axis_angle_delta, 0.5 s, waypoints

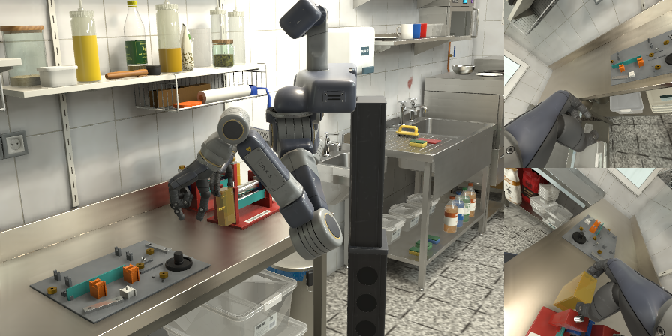R 410 -334 164, -7 4 -100, 47 88 0, 52, tips 16 19 125, 24 87 126, 7 86 126, -10 43 56, -22 42 51. L 284 461 361, -1 0 -100, -100 0 1, 15, tips 15 -26 124, 15 -68 125, 6 -43 74, -10 -40 66, -22 -39 60. Base. Camera -77 1541 768, 19 -95 -26, -98 -19 -3

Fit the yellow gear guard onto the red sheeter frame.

right position: -0.1 -0.3 2.9; rotation: 0.93 -0.32 0.19 0.5; gripper: 3.7; thumb: 0.0 1.7 -0.4; index: -0.1 -1.5 -0.1; middle: -0.1 -1.6 -0.3; ring: 0.0 0.0 0.0; little: 0.0 0.0 0.0
left position: 0.0 -0.2 0.1; rotation: 0.95 -0.31 -0.02 0.1; thumb: 0.0 0.0 0.0; index: 0.0 0.0 0.0; middle: 0.0 -0.1 0.0; ring: 0.0 0.0 0.0; little: 0.0 0.0 0.0
base: 0.0 0.0 0.0
